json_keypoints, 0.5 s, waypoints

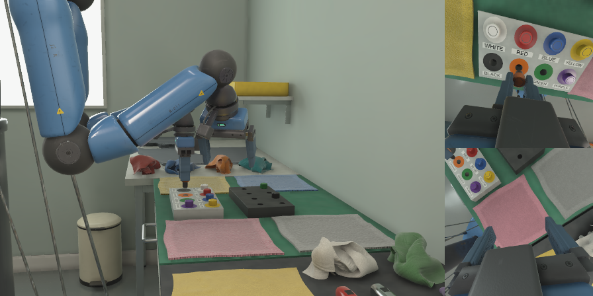R 444 -99 1004, 20 42 -88, 90 -43 0, 94. L 378 245 891, 0 0 -100, 0 -100 0, 23. Base. Camera 246 -1070 1181, 18 97 -15, 98 -18 1
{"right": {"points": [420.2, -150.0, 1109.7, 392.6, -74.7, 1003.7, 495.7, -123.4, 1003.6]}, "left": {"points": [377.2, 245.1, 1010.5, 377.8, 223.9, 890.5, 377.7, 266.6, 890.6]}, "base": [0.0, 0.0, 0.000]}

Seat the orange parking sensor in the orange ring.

{"right": {"points": [420.3, -150.1, 1109.5, 392.6, -74.8, 1003.5, 495.7, -123.4, 1003.4]}, "left": {"points": [378.4, 245.7, 997.4, 379.1, 235.9, 877.4, 379.1, 255.9, 877.4]}, "base": [0.1, 0.1, 0.000]}
